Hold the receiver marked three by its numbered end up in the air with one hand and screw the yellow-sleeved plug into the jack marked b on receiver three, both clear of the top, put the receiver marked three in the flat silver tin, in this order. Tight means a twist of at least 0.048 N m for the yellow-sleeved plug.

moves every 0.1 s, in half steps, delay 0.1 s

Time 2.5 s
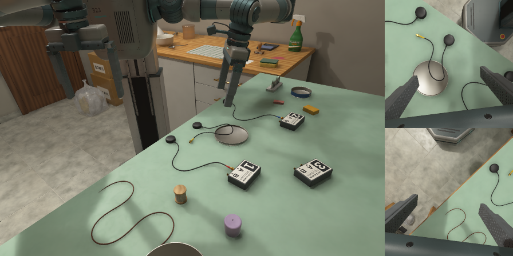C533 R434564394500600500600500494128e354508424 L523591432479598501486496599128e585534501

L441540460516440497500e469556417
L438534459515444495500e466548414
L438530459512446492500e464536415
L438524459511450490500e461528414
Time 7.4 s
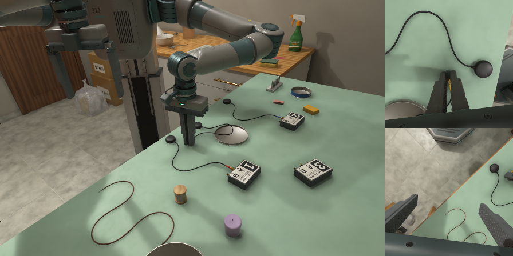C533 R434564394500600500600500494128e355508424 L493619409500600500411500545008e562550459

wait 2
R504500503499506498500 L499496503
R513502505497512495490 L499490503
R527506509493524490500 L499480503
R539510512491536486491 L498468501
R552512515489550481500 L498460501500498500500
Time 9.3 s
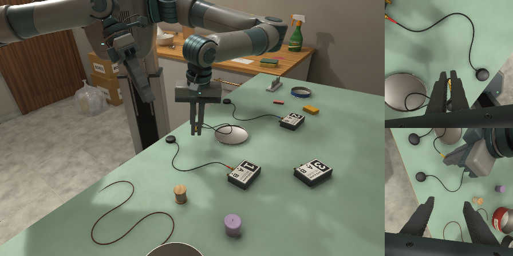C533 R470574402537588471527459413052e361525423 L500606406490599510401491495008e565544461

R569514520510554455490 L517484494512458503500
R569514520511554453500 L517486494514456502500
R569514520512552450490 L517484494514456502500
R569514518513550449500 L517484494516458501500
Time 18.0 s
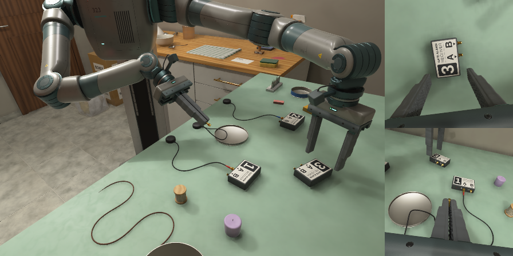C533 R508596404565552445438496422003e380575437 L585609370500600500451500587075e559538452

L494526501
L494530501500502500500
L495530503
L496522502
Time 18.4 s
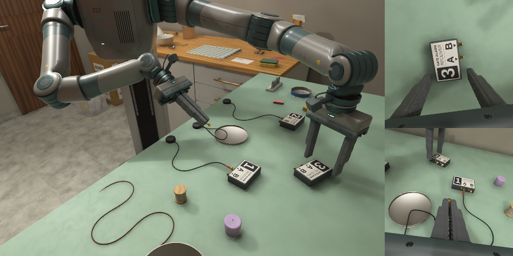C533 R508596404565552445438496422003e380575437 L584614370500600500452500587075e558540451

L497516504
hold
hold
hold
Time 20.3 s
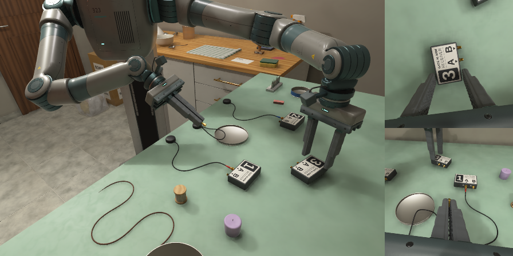C533 R503595404574552457441519421003e368578437 L578609373499600499446500584056e566539460

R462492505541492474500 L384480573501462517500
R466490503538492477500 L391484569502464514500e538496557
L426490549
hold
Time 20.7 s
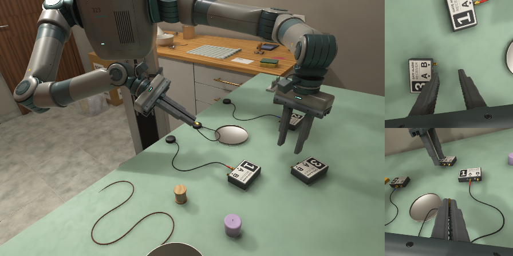C533 R497594404582550472449543426003e359579437 L561605383492600498431496572040e573538471

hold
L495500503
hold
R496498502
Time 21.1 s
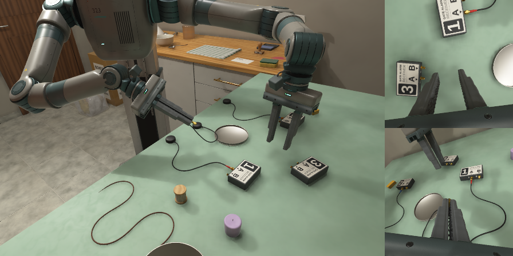C533 R497594404583549475450546427003e359578437 L558606385490600498429494570040e573538471

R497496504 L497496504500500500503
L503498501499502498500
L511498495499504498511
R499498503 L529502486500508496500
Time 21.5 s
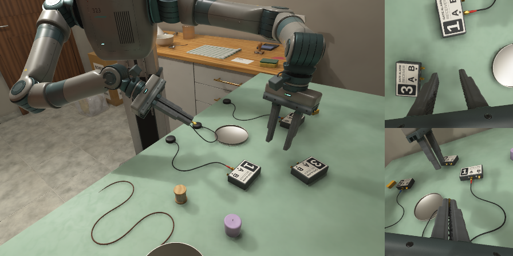C533 R496594404583549475450546427003e359578437 L558606385491600498429494570051e573538471

L546504476499514494512
L565506465500520491500
L580508458499524489508
L585508455499526489500
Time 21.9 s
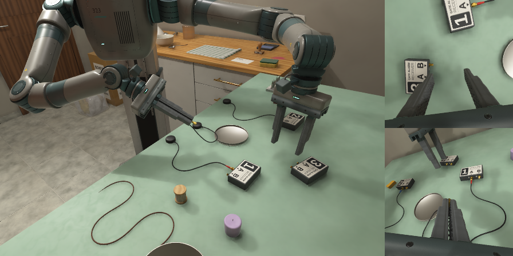C533 R497594404583549474450546427003e359578437 L567607380493600499435496576071e569539465

L582510459499524489503
L568506466499520489500
L549504477500514491500
L530500488499510494500
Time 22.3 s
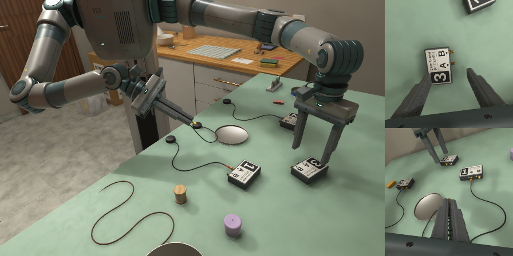C533 R497594404583549474450546427003e359578437 L580609373498600500445499584074e563538457

hold
L504498500
hold
hold
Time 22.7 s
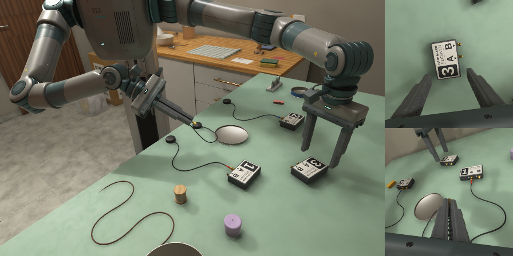C533 R497594404583549475450546427003e359579437 L583609372500600500448500585074e562538456

hold
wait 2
L497502504
L499508503
L499518503500498500500
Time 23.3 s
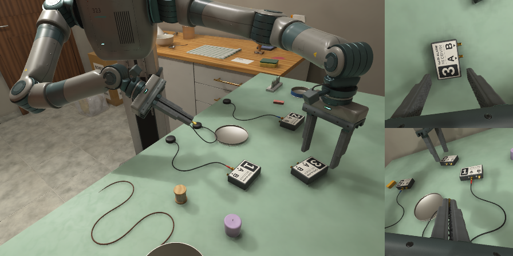C533 R497594404583549475450546427003e359578437 L583610372500600500448500585074e562539456

L496524502
L497528504
L497528504
L497522504
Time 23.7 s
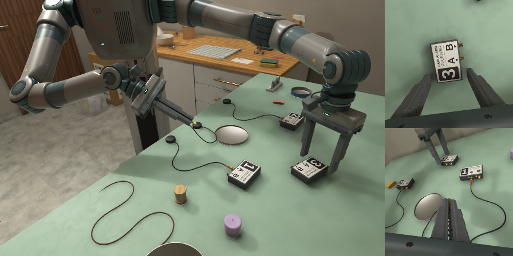C533 R497594404583549475450546427003e359578437 L583614372500600500447500585074e561541455

L497516504
hold
hold
hold
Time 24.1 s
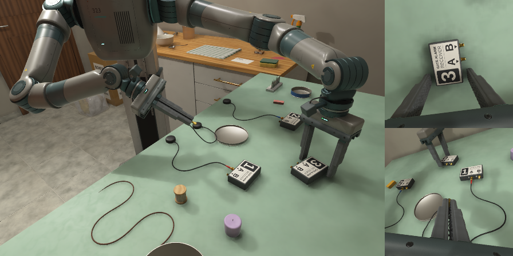C533 R497594404583549475450546427003e359578437 L583617372500600500447500585074e561542455

hold
L497496504500500500466
hold
hold
hold
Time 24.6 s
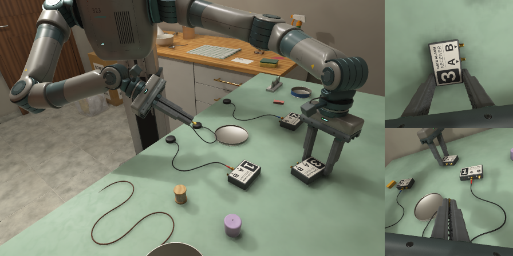C533 R497594404583549475450546427003e359578437 L583617372500600500447500585054e561542455

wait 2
R499498503502498499500 L499490503
R499496503504498498500 L497482504
R499496503506496499500 L494468505500498500500
R497496504510494498500 L485456511498496501500
R499494503512490497500 L469450524499488503500
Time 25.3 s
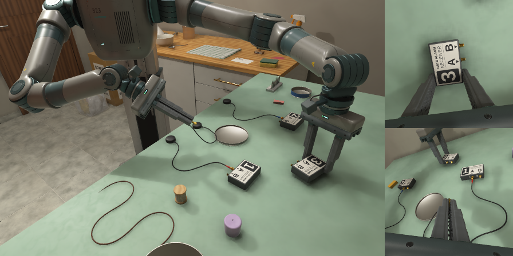C533 R497594404584550478452549427003e358577436 L582613372500600500446500584054e562540456

R499494503515488495500 L451450537498478505500
R499492503518488496500 L427458552498468510500
R499492503518488496500 L409466565499460512500
R499492503518488496500 L394474575501454515500
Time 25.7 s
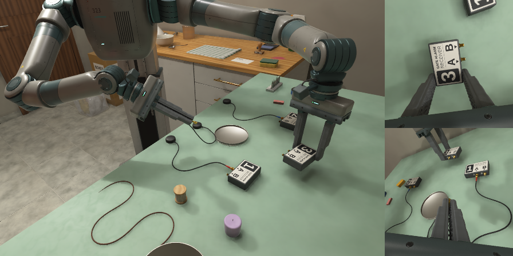C533 R497594404586550488457557429003e358574434 L572607379497600498434500575054e570538466

R499492503517488494500e505482491 L388476580501452515500
R499492503517488494500 L386478581501450517500
R499492503518488496500 L384478582501450517500
R499492503518488496500 L384478582502450519500
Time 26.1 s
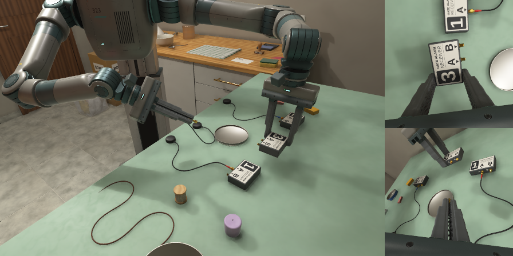C533 R497593404588548499464565433003e358571433 L554603391491599496416494555054e576537478

R499492503518488496500 L384478582502452519500
R499492503517488494500 L386478581504450518500
R499492503517488494500 L387480583506450517500
R499490503518488496500 L387480585507448519500
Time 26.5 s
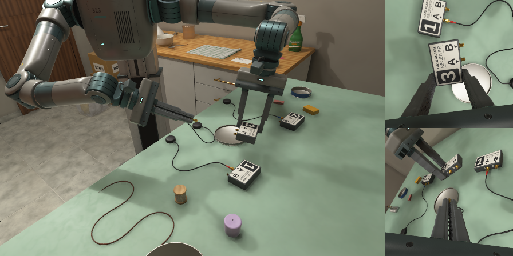C533 R497592404589545510470572438003e361572434 L536600403483598493405486529054e580535486

R497490504516488497500 L390480586508450521500
R497490504516488497500 L398480579507452519500
R497490504515488495500 L409482570508458516500
R499492503515490495500 L425484551506468513500
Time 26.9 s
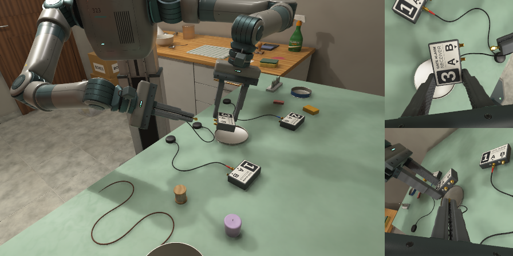C533 R497591404588542520475578443003e365573434 L519598416476597491403476502054e583533493

R498492501515490495500 L441488535504480509500
R499494503512492497500 L460490519
R499494503508494498500 L474492510502496504500
hold
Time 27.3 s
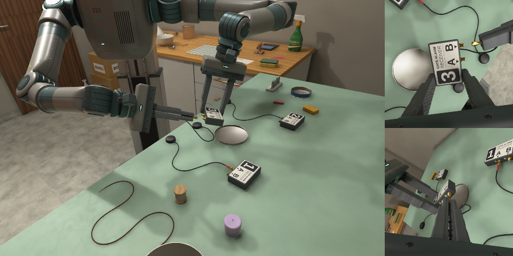C533 R497590404588539527480583448003e368573434 L512596419473596490404473493054e583534493

hold
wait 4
L498498501
hold
hold
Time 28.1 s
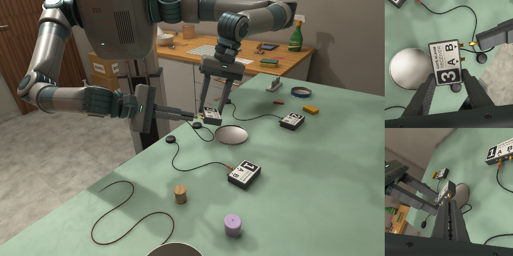C533 R497590404588539528480583448003e369573434 L511596419473596491404472493054e582534492

R499498503
R502498504500498500500 L499498503
R506498504
R511498504502496499500
R510498502
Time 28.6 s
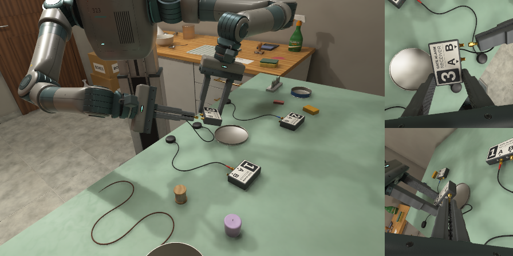C533 R498590404587539529481583448003e370573434 L511596419473596491404472493054e582534492

R508498503
hold
hold
hold
R499498503500498500500
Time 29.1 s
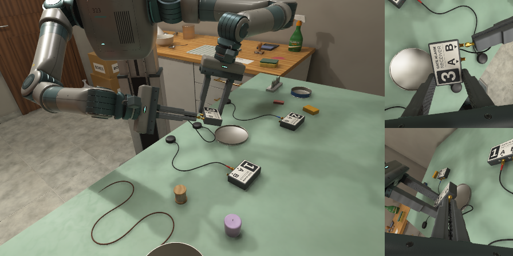C533 R500590404587538530481584449003e372572434 L511596420473596491404472493054e582534492

R499500503500496500500
R503500501
R505500502
R505500502
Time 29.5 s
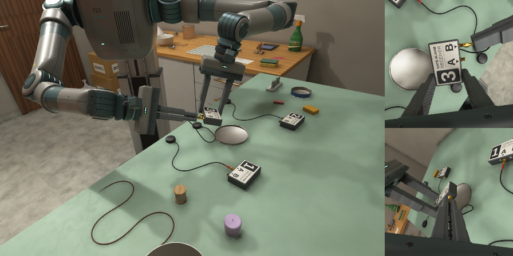C533 R500591404587538532482584449003e374572434 L511596419473596491404472493054e582534492

R504500503
R504500503500500500500
R504500503
L494496501498502501500
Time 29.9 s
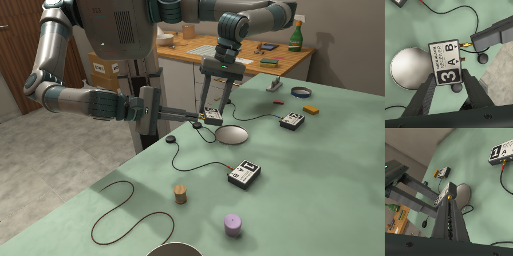C533 R501591404587538532482584449003e375572434 L512596420473596491404473492054e582534492

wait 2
R500498504
R495496504
R493498503
R493498503 L495496503
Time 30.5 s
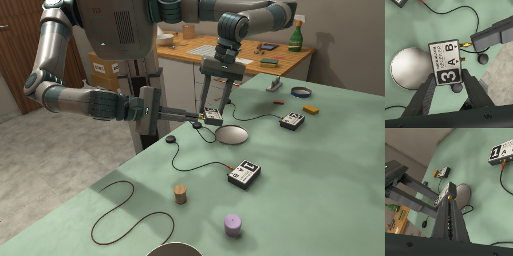C533 R500591404587538532482584449003e374572434 L512596419473596490404472492054e582534492

hold
R496498502
hold
hold
R497496504500502500500
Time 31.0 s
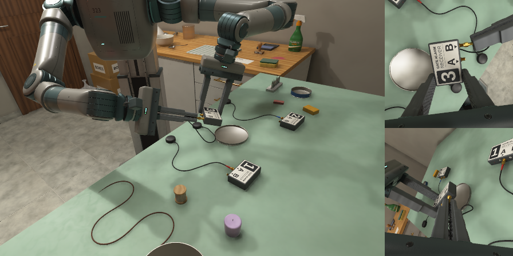C533 R500591404587538532482584449003e374572434 L511596419473596490404472493054e582534492

R497496504498504501500
R497498504
R501498502
hold
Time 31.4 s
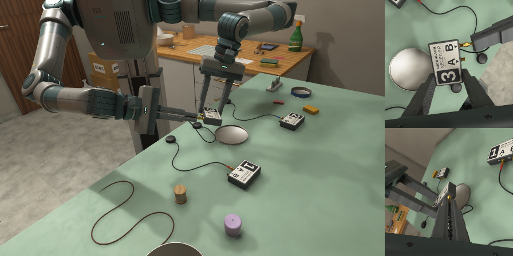C533 R500591404587539530481583448003e373572434 L511596419473596490404472493054e582534492

R504498503
hold
R502500504
hold
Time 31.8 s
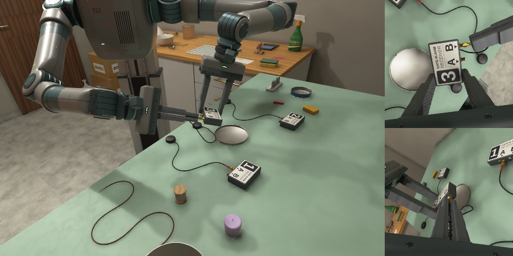C533 R501591404587539531481583448003e374572434 L511596419473596490404472493054e582534492

hold
R499498503
hold
R499498503506502499500
R499498503513504500500
R499498503522506500500
R499498503527508501500
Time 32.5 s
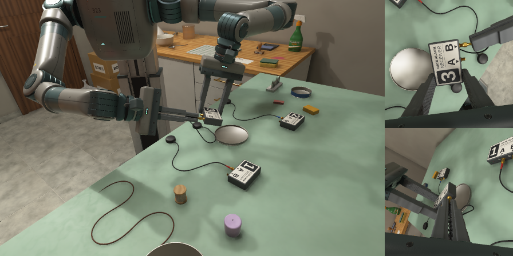C533 R501591404587537532480586454003e374573435 L511596419473596490404472492054e582534492

R499498503532510502500
R499496503537510502500
R499496503541512503500
R499498503543512502500
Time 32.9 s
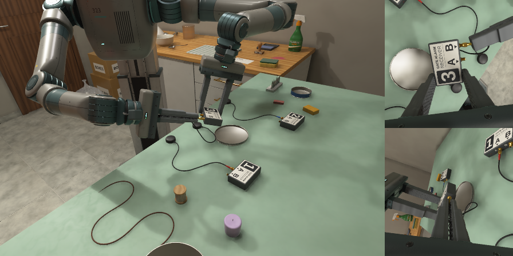C533 R501591404589532534476593473003e375574435 L511596419473596490404472492054e582534492

R499498503543512502500
R499498503541512503500
R499498503537512502500
R499498503529510501500
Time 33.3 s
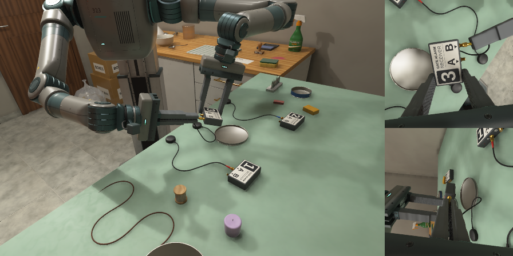C533 R501591404590525534474596498003e375576437 L511596419473596490404472492054e582534492

R497496504521506501500
R495496503
hold
R492496502
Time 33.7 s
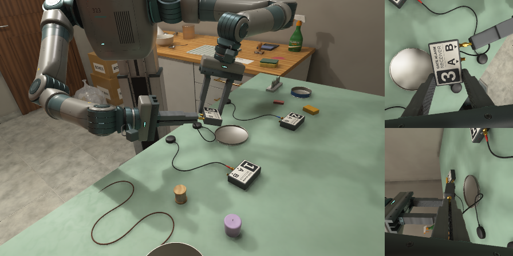C533 R501591404591523534473596507003e374577437 L511596419473596490404472493054e582534492

hold
hold
hold
R495496503500500500516
hold
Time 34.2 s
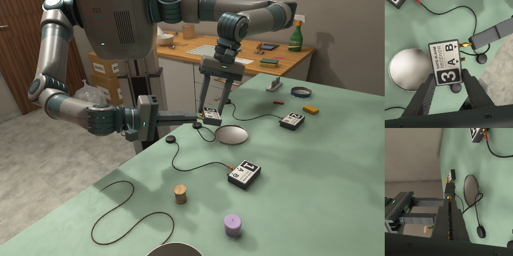C533 R500591404591523534473596507012e374577437 L511596419473596490404472493054e582534492

hold
hold
R499498503496498500500
R501498502484496499500
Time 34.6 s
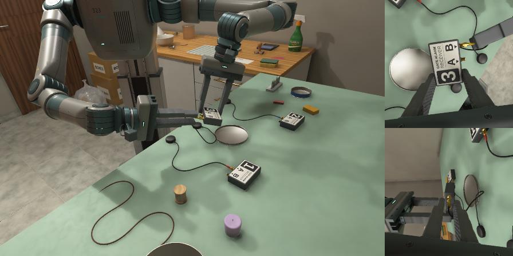C533 R500591404591523534473596507019e374577437 L511596419473596490404472493054e582534492

R502498504466494498500
R502500504443490496500
R502500504422486495500
R502500504408482493500
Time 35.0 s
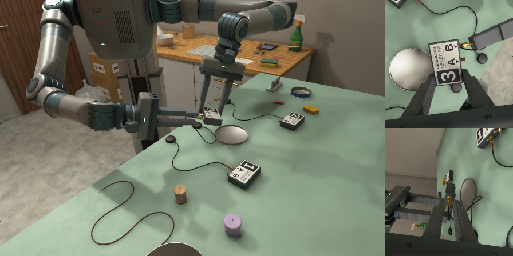C533 R500591404590530531475595480019e373576436 L511596419473596490404472493054e582534492

R502498504403480491500
R501498502400480490500
R501498502402480489500
R501498502402478489500
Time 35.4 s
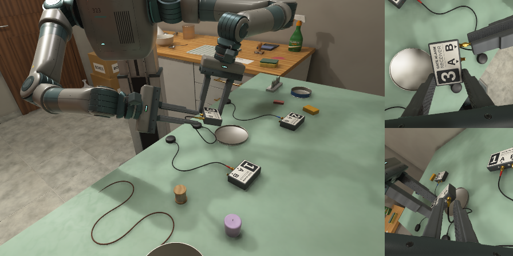C533 R501591404589540522486570430019e369574435 L511596419473596490404472493054e582534492

R502498504402478489500
R501498502402476489500
R501500502403476487500
R501498502405474486500
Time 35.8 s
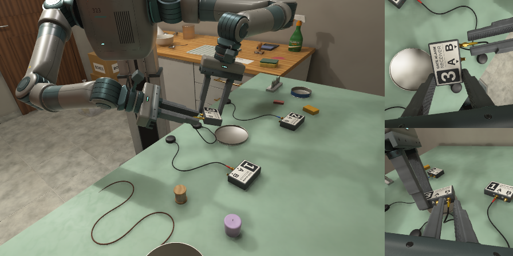C533 R502591404590542510501523403019e365575435 L511596419473596490404472493054e582534492

R502498504405472486500
R502498504405472486500
R502498504404472488500
R504498503404470488500
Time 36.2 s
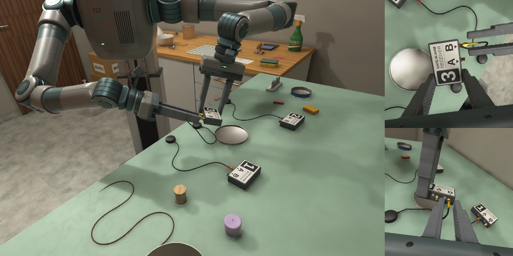C533 R502592404593537503516469406019e363579437 L511596419473596490404472493054e582534492

R504498503404468488500
R502498504405468487500
R501498502405468487500
R501498502404466490500
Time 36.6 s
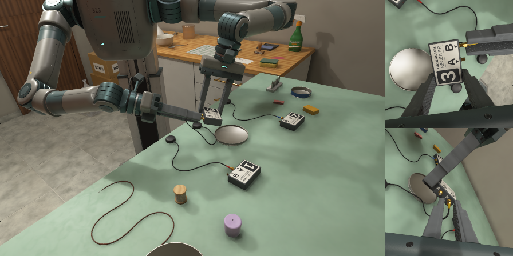C533 R503592404595531501526425440019e362583439 L511596419473596490404472493054e582534492

R502498504405466492500
R504498503404466493500
R504498503406466494500
R502498504418470495500
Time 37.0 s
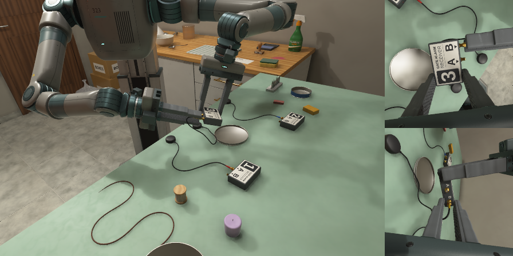C533 R504592404596528504528404492019e364585441 L511596419473596490404472493054e582534492

R499498503437476497500
R499498503459486497500
R499498503479492499500
hold
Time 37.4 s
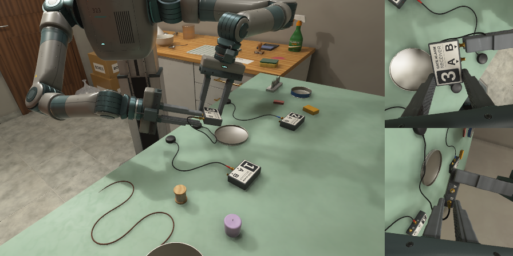C533 R504592404596527507525406522019e366586442 L511596419473596490404472493054e582534492

hold
hold
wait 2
R499496503500500500496
R500496504500500500481
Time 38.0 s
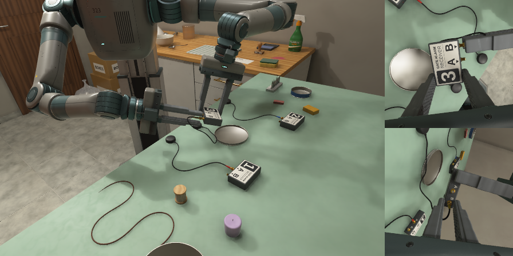C533 R504592404596527507525406523017e366586442 L511596419473596490404472493054e582534492

hold
hold
hold
R500498504506502499500
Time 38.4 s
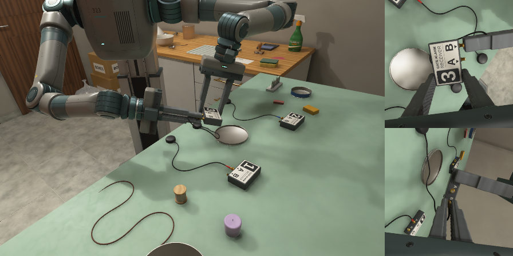C533 R504592404596527507525406523008e366586441 L511596419473596490404472493054e582534493

R500498504545512501500
R499498503588524504500
R499496503621534507500
R499496503634538507500
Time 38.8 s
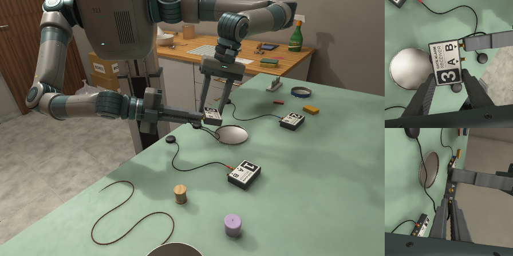C533 R504592404596527507527404493008e366585441 L511596419473596490404472493054e582534492

R498496505640540506500
R498496505643540507500
R500496504643540507500
R499496503643540507500
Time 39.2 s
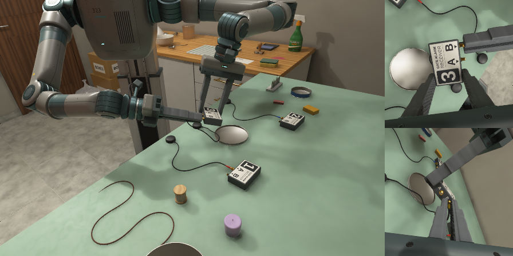C533 R504592404596527506522441423008e364582439 L511596419473596490404472493054e583534493

R499498503642540505500
R499496503642540505500
R499496503642540505500
R499496503643540507500
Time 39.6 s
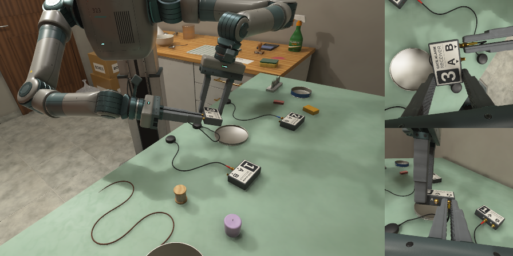C533 R504592404596527507502516401008e363579437 L511596419473596490404472493054e583534493

R499496503643540507500
R499496503643540507500
R499498503641540508500
R497496504641540508500
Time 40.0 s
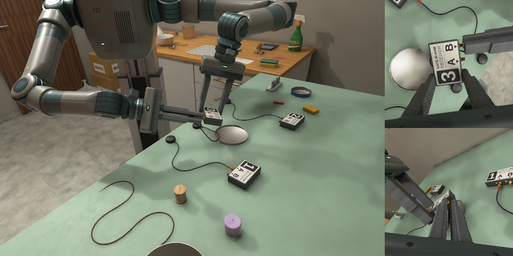C533 R504592404596527507481582446008e361574434 L511596419473596490404472492054e583534493

R497496504641540508500
R499496503643540507500
R499498503643540507500
R499498503634538507500
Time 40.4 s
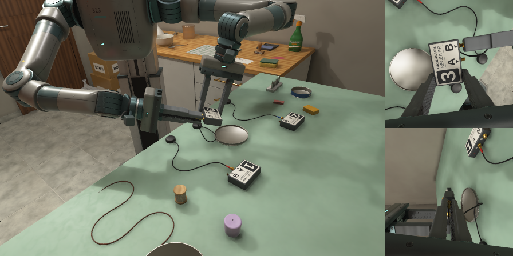C533 R504592404596527507472593526008e360567431 L511596419473596490404472492054e583534493

R498498501597528505500
hold
hold
hold
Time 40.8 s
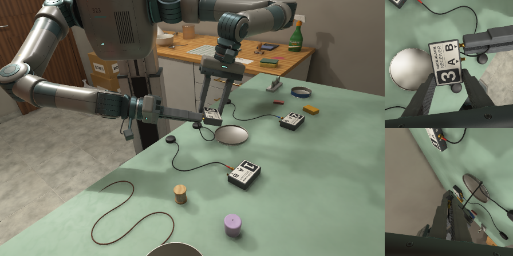C533 R504592404596527507477566572008e360563429 L511596419473596490404472492054e582534492

hold
R499498503500500500500
R499498503500500500510
R499498503500500500508
